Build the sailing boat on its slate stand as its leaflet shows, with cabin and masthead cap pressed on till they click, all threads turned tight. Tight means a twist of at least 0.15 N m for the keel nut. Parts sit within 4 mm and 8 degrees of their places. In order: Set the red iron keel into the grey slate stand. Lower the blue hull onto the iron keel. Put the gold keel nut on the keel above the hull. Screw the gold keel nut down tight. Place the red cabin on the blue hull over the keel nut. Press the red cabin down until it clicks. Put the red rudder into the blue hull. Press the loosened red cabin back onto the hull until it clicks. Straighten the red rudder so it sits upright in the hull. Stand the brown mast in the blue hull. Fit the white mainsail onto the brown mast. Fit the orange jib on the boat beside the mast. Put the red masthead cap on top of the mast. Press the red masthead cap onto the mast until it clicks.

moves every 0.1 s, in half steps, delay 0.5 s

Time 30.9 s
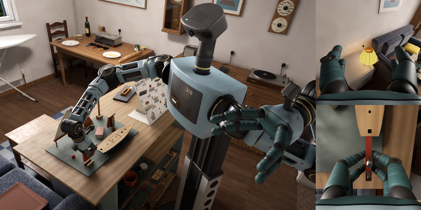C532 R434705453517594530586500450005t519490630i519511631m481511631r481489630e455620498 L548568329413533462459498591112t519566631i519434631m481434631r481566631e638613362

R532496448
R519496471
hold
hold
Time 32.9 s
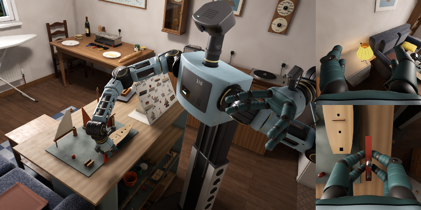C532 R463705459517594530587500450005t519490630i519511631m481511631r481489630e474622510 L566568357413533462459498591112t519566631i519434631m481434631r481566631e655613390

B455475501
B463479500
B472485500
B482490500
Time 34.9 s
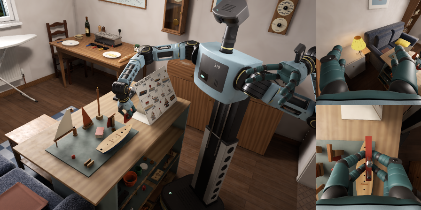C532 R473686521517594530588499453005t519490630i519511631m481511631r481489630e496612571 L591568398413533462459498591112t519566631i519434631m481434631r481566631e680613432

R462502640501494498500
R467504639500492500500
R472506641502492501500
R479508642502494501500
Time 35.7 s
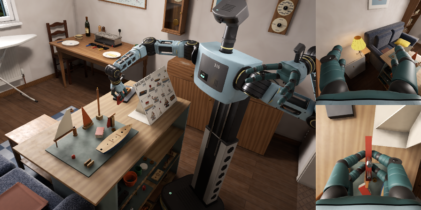C532 R458685566515594531592498460005t519490630i519511631m481511631r481489630e502608598 L591568398413533462459498591112t519566631i519434631m481434631r481566631e680613432

R498518642502494501500t500519490i500467477m500468478r500530481
R505522641502494501500
R507524640502494501500
R512528639500494500500
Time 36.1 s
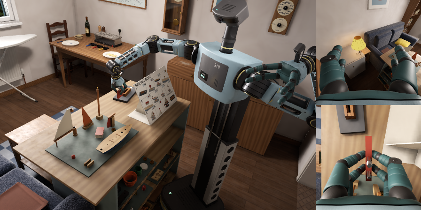C532 R454688589515594531593498463005t519490630i519511631m481511631r481489630e508608608 L591568398413533462459498591112t519566631i519434631m481434631r481566631e680613432

R516530639
R521536632502496501500
R522540624502496501500
R520542595502496501500
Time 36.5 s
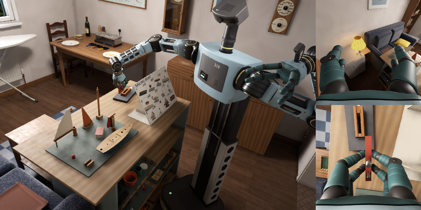C532 R454692613514594532594497466005t519489630i519511631m481510631r481489630e513608614 L591568399413533462459498591112t519566631i519434631m481434631r481566631e680613432

R516538566
R509526533
hold
R504500501
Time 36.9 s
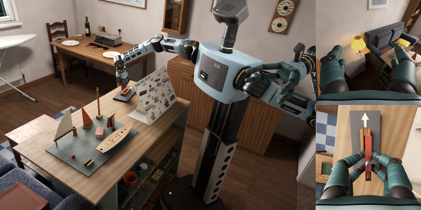C532 R456699635514594532595497469005t519489630i519511631m481510631r481489630e516609616 L591568399413533462459498591112t519566631i519434631m481434631r481566631e680613432

hold
hold
hold
hold
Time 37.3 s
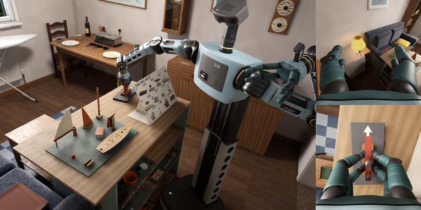C532 R458704644513594532595497470005t519489630i519511631m481510631r481489630e515612615 L591568399413533462459498591112t519566631i519434631m481434631r481566631e680613432

hold
hold
R503494497
hold
R503494497
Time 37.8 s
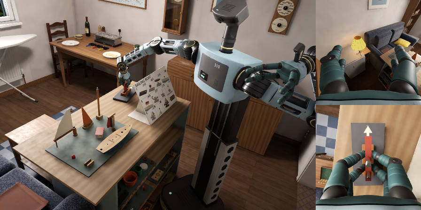C532 R458704644513594532595497470005t519489630i519511631m481510631r481489630e515612615 L591568399414533462459498591112t519566631i519434631m481434631r481566631e680613432

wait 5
R501496492
R499496485e495494496
R499496485e495494496
R500496489e497494497
hold
hold
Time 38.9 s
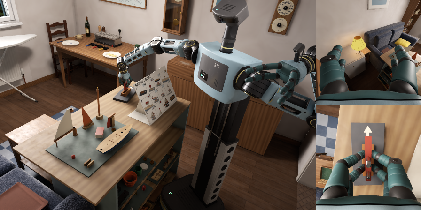C532 R458704643513594532595497470005t519489630i519511631m481510631r481489630e515612615 L591568399414533462459498591112t519566631i519434631m481434631r481566631e680613432

hold
hold
hold
R503504499499500502500
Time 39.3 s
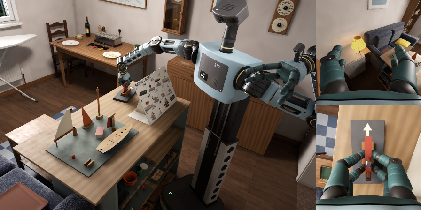C532 R457704641513594532595497470005t519489630i519511631m481510631r481489630e514611615 L591568399414533462459498591112t519566631i519434631m481434631r481566631e680613432

R503512499
R503516499
R503514499
R503512497
R501510496
hold
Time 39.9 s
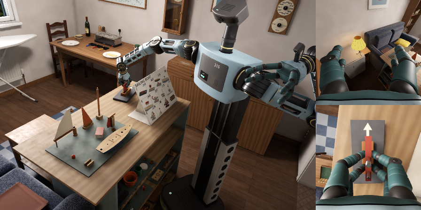C532 R457705641513594532595498470005t519489630i519511631m481510631r481489630e514612614 L591568399413533462459498591112t519566631i519434631m481434631r481566631e680613432

hold
R503498499
hold
hold
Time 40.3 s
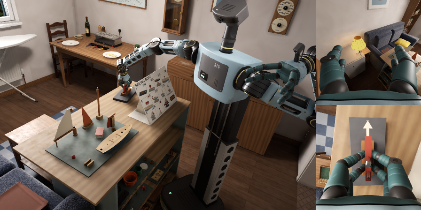C532 R457708641512594532595498470005t519489630i519511631m481510631r481489630e513614613 L591568399414533462459498591112t519566631i519434631m481434631r481566631e680613432

hold
R501504496
R502514494
R501520492
R500520494
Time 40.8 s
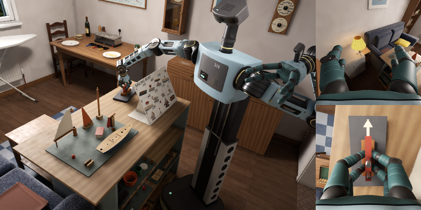C532 R457709641512594532595498470005t519489630i519511631m481510631r481489630e513614612 L591568399413533462459498591112t519566631i519434631m481434631r481566631e680613432

R500514494
hold
hold
hold
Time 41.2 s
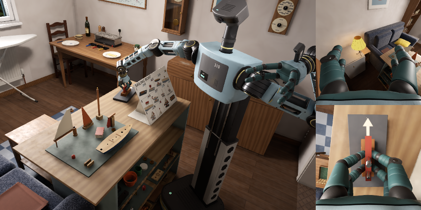C532 R457711641512594532595498470005t519489630i519511631m481510631r481489630e513615612 L591568399413533462459498591112t519566631i519434631m481434631r481566631e680613432

hold
hold
R503504499t500510496i500482491m500482491r500517492
Rt500499500i500499500m500499500r500499500
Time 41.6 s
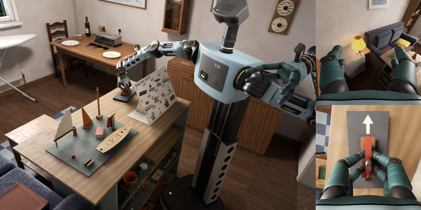C532 R457713640512594532595498470005t519489630i519511631m481510631r481489630e512617610 L591568398413533462459498591112t519566631i519434631m481434631r481566631e680613432

Rt500498500i500502500m500502500r500498500
Rt500496500i500504500m500504500r500496500
R501504498t500495500i500506499m500507500r500494500
Rt500495500m500508501r500493501
Rt500497500i500503500m500508501r500492502
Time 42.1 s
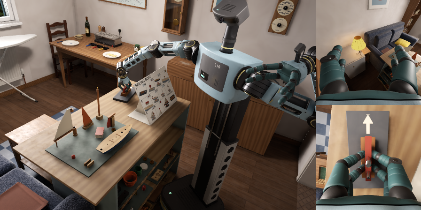C532 R457713640512594532595498470007t519488631i519512631m481511631r481488630e512617610 L591568398413533462459498591112t519566631i519434631m481434631r481566631e680613432

Rm500508501r500492502
R501494498t500494501i500506501m500512501r500485502
R498482493t500494500i500506500m500506500r500484502
R494464487t500496500i500505500m500502500r500485501
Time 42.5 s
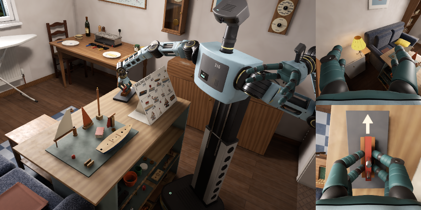C532 R457713640512594532595498470018t519483631i519517631m481514630r481485629e512617610 L591568398413533462459498591112t519566631i519434631m481434631r481566631e680613432

R492444482r500499500
R494438481r500505500
R496442481
R499458485
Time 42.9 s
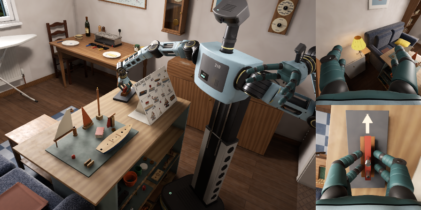C532 R457712640512594532595498470028t519477631i519522631m481525631r481474631e512617610 L591568398413533462459498591112t519566631i519434631m481434631r481566631e680613432

R499476491
hold
hold
hold
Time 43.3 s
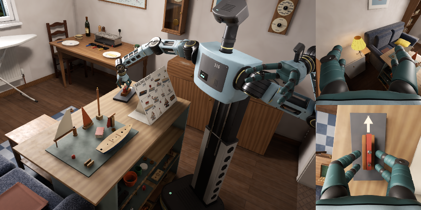C532 R456704637512594532595498470032t519476631i519524631m481524631r481474631e514611614 L591568399413533462459498591112t519566631i519434631m481434631r481566631e680613432

hold
R503482482499502502500t500494500i500506500m500506500r500495500
R504466461497502501500t500482500i500518500m500517500r500483500
R505456425495504502500t500471500i500529500m500528500r500472500
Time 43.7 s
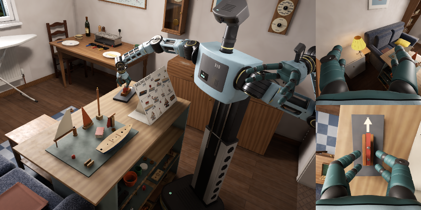C532 R455701636512594532595498470032t519476631i519524631m481524631r481475631e514610615 L591568399413533462459498591112t519566631i519434631m481434631r481566631e680613432

R507458396493504502500t500471500i500532500m500532500r500468500
R508466371492506503500t500479499
R506474359490508503500r500487499
R506480353490508505500
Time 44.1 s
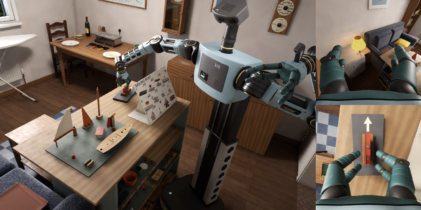C532 R455699633512594532595498469045t519469631i519530631m481530631r481470632e515609616 L591568399413533462459498591112t519566631i519434631m481434631r481566631e680613432

R507484351488508504500
R507488351488506504500e472496472
R509492352489506502500
R509494352490506503500
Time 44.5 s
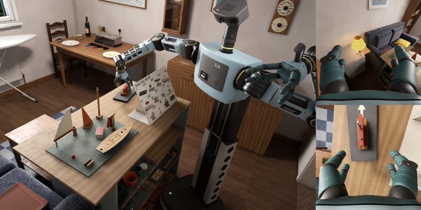C532 R456693615511595528594499467104t519439631i519560632m481560632r481440632e516607617 L591568399413533462459498591112t519566631i519434631m481434631r481566631e680613432

R509496352490508505500
R507498351490508505500
R507500351488508504500
R508502353488506504500
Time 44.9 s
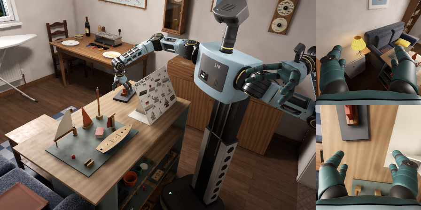C532 R457691590509597522593499463107t519438631i519561631m481562631r481439632e512606613 L591568398414533462459498591112t519566631i519434631m481434631r481566631e680613432

R508504353488506504500
R508506353489506507500
R508510353489506507500
R508512353489508507500
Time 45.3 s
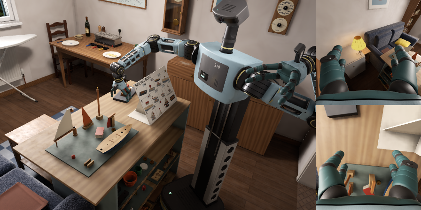C532 R458691566508598516591499459107t519438631i519561631m481562631r481439632e506608605 L591568398414533462459498591112t519566631i519434631m481434631r481566631e680613432

R508514353489508507500e475516403
R508518355489508507500
R507522357489506507500
R508528360489506507500
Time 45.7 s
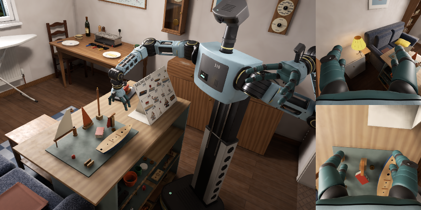C532 R459692541506599510590500456107t519438631i519561631m481562631r481439632e500611592 L591568398414533462459498591112t519566631i519434631m481434631r481566631e680613432

R508536371492506505500
R507540398492504505500
R505540431
R503530465
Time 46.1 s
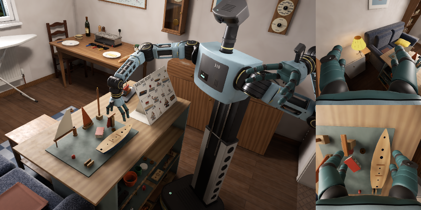C532 R460695517503600505588500452107t519438631i519561631m481562631r481439632e496614576 L591568398414533462459498591112t519566631i519434631m481434631r481566631e680613432

R500516487
hold
hold
hold
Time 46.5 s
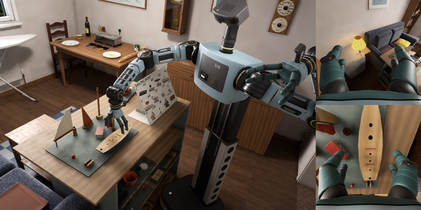C532 R461701498501600501587500450107t519438631i519561631m481562631r481438632e498619559 L591568398414533462459498591112t519566631i519434631m481434631r481566631e680613432

hold
hold
hold
R500500506
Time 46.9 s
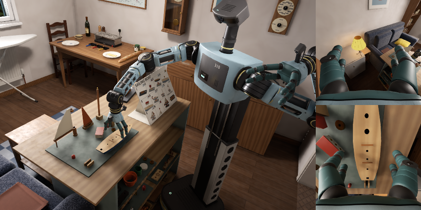C532 R461703496500600500587500450107t519438631i519561631m481562631r481439632e498620557 L591568398413533462459498591112t519566631i519434631m481434631r481566631e680613432

hold
R500500506
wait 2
R500512504
R499526504t500505501i500496500m500496500r500504500
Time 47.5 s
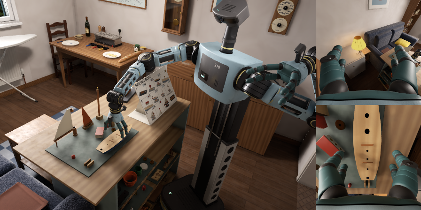C532 R461703496500600500587500450107t519438631i519561631m481562631r481439632e498620557 L591568398413533462459498591112t519566631i519434631m481434631r481566631e680613432

R499540504
R499546504t500504500i500496500m500496500
R500546504t500503500i500496501m500496501r500504501
R501542503t500512501i500481502m500481502r500519502
R501538503t500504501i500494501m500494501r500506501
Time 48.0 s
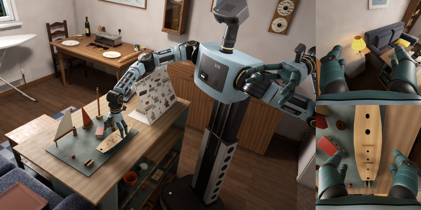C532 R461704497500600500587500450107t519438631i519561631m481561631r481439632e499621557 L591568398413533462459498591112t519566631i519434631m481434631r481566631e680613432

R501534503t500497499i500504498m500504498r500496498
hold
R501512503m500507498r500493498
Rm500503500r500497500
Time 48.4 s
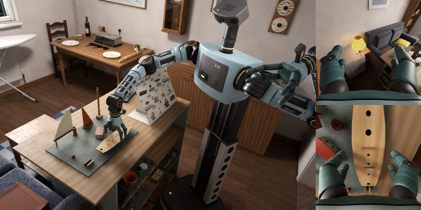C532 R460712497500600500587500450095t519444631i519556632m481556632r481444632e501625553 L591568398413533462459498591112t519566631i519434631m481434631r481566631e680613432

Rt500506500i500494500m500494500r500506500
Rt500513500i500487500m500487500r500512500
hold
Rt500505500i500495500m500495500r500504500
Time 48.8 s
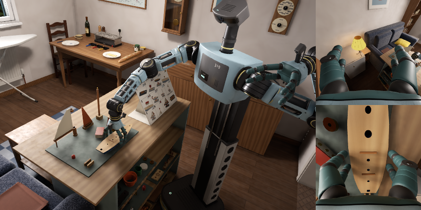C532 R460717497500600500587500450094t519445631i519555631m481555631r481445631e502627551 L591568398413533462459498591112t519566631i519434631m481434631r481566631e680613432

Rt500504501i500493501m500493501r500507501
Rt500515499i500477499m500475499r500524499
Rt500526496i500461493m500459493r500541493
Rt500529495i500457490m500455490r500545491
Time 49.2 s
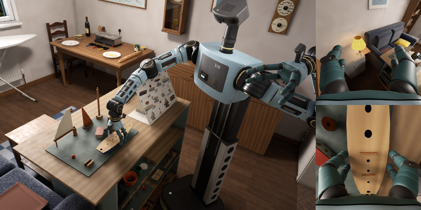C532 R460717497500600500587500450079t519453631i519548631m481549631r481451631e503628551 L591568398413533462459498591112t519566631i519434631m481434631r481566631e680613432

Rt500527496i500459491m500457491r500541492
R501490503t500522498i500465494m500464494r500535495
R501484503t500518499i500470496m500469497r500529497
R501476503t500515499i500474497m500473498r500525498
R501472503t500514499i500476497m500475498r500523498
R501462503i500477498r500523499
R501454503500502500500
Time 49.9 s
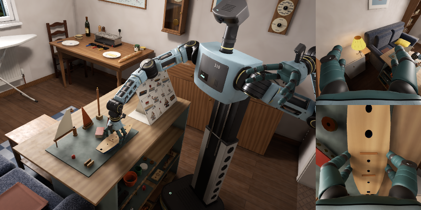C532 R460717497500600500587500450071t519457631i519544631m481546631r481454631e502627551 L591568398413533462459498591112t519566631i519434631m481434631r481566631e680613432

R503452503
R501456503t500515499i500476497r500524498
R503470503i500475497m500473497r500525498
hold
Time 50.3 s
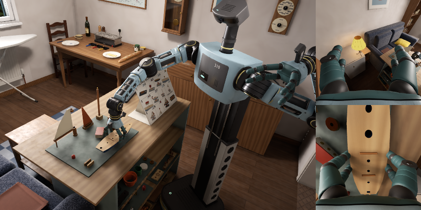C532 R460713497500600500587500450072t519456631i519544631m481547631r481454631e501625553 L591568398413533462459498591112t519566631i519434631m481434631r481566631e680613432

hold
Rm500474498
hold
hold
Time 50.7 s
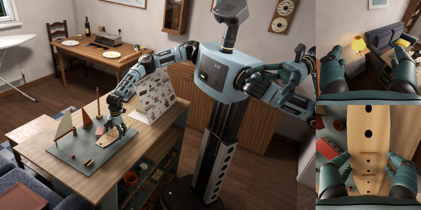C532 R460706497500600500586500449072t519456631i519544631m481546631r481454631e499622556 L591568398413533462459498591112t519566631i519434631m481434631r481566631e680613432

R500474506i500476497m500475498r500524498
R496448511
R487414523
R478392536500498500500
R471382555500496500500
R467380571
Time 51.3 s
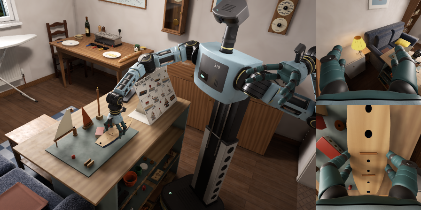C532 R460706497500600500586500449072t519456631i519544631m481546631r481454631e499621557 L591568398413533462459498591112t519566631i519434631m481434631r481566631e680613432

R464384585500494500500
R465390594
R466400602501494498500
R469406610501494498500e510456576
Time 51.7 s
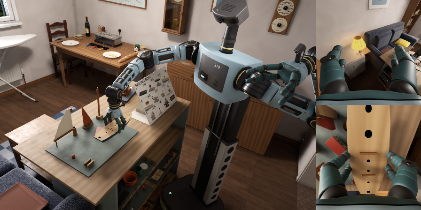C532 R458693500500600500586500450072t519456631i519544631m481546631r481454631e496614564 L591568398413533462459498591112t519566631i519434631m481434631r481566631e680613432

R472416620501494498500
R474422625502494501500i500477498r500524499
R478432631502494501500
R481440634500494500500
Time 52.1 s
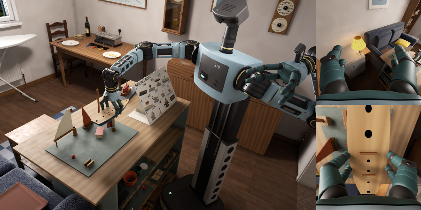C532 R452674513499600500588500452072t519456631i519544631m481546631r481454631e496606577 L591568398413533462459498591112t519566631i519434631m481434631r481566631e680613432

R486450638500494500500
R489456641500494500500
R495466643502494501500
R501472646503494499500
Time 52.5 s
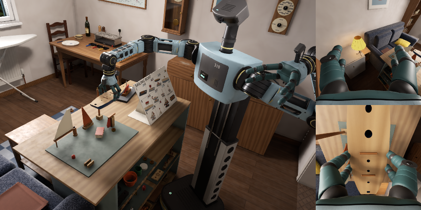C532 R447661532500600500589500455072t519456631i519544631m481546631r481454631e499600591 L591568398413533462459498591112t519566631i519434631m481434631r481566631e681613432

R505482645503494499500
R509490647503494499500
R511498645500494500500
R516506645500494500500
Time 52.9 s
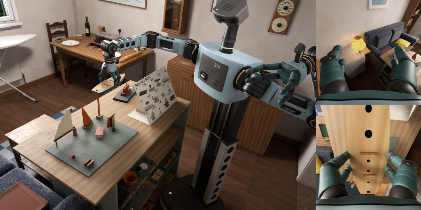C532 R444653554500600499591500458072t519456631i519544631m481546631r481454631e505599604 L591568398413533462459498591112t519566631i519434631m481434631r481566631e680613432

R521514643500494500500
R524522640502494501500
R527530638502494501500
R530536635502494501500
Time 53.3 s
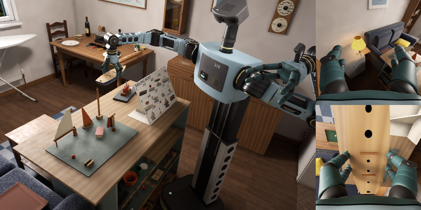C532 R444651578500600500592500462072t519456631i519544631m481546631r481454631e513599614 L591568398413533462459498591112t519566631i519434631m481434631r481566631e680613432

R533544632
R535552629502496501500
R537564623502496501500
R536572614502496501500
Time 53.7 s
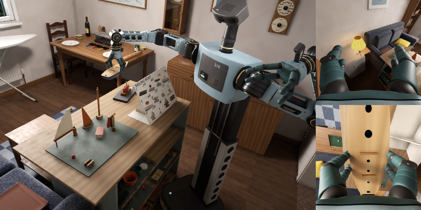C532 R447654601500600500594500465072t519456631i519544631m481546631r481454631e522600622 L591568399413533462459498591112t519566631i519434631m481434631r481566631e680613432

R537584601502496501500
R532590585
R524584560502498501500
R514568535
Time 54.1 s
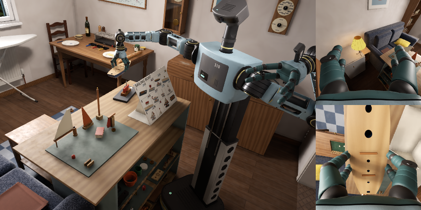C532 R451662623500600500595500468072t519456631i519544631m481546631r481454631e528601627 L591568399413533462459498591112t519566631i519434631m481434631r481566631e680613432

R507542515
Ri501476497r501525498
hold
R503496497
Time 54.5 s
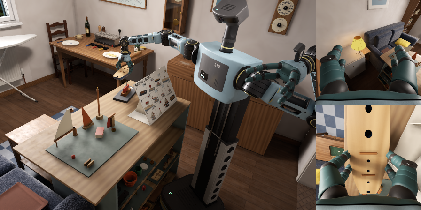C532 R457676640500600500595500470072t519456631i519544631m481546631r481454631e529602627 L591568399413533462459498591112t519566631i519434631m481434631r481566631e680613432

hold
hold
hold
hold
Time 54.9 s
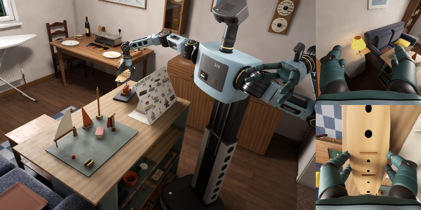C532 R457684643500600500595500470072t519456631i519544631m481546631r481454631e528602626 L591568399413533462459498591112t519566631i519434631m481434631r481566631e680613432

hold
hold
hold
R504496495
